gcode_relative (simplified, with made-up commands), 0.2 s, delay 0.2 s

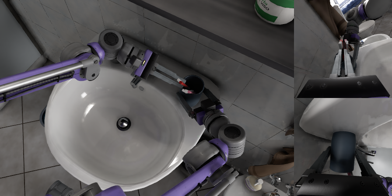R 635 -230 51, 53 73 -44, -81 59 1, 75. L 596 -199 147, 17 -93 -33, -89 0 -45, 6. Camera 251 -310 798, 35 24 -91, 53 -85 -2

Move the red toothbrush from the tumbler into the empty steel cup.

T1 G91 G1 X0.0 Y0.0 Z0.0 A0.0 B0.0 C0.0 S71.3
T2 G91 G1 X-6.6 Y-3.0 Z32.7 A1.0 B-0.6 C0.7 S4.1
